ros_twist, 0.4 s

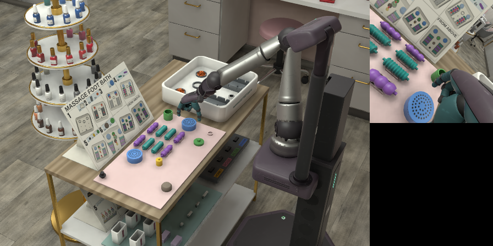R 514 27 68, 0 0 -100, 99 12 0, 57, tips 15 -2 124, 15 96 126, 6 43 74, -10 40 66, -22 39 59. Base. Camera -449 1700 1474, 41 -69 -60, -86 -51 0

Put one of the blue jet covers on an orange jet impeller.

twist: {linear: {x: 0.001, y: -0.002, z: -0.071}, angular: {x: 0.00, y: 0.00, z: 0.00}}
gripper: {position: 0.057}
thumb: {thumb_x: 0.000, thumb_y: 0.000, thumb_z: 0.000}
index: {index_x: 0.000, index_y: 0.000, index_z: 0.000}
middle: {middle_x: 0.000, middle_y: 0.000, middle_z: 0.000}
ring: {ring_x: 0.000, ring_y: 0.000, ring_z: 0.000}
little: {little_x: 0.000, little_y: 0.000, little_z: 0.000}
cmd_vel: {linear: {x: 0.000, y: 0.000}, angular: {z: 0.000}}
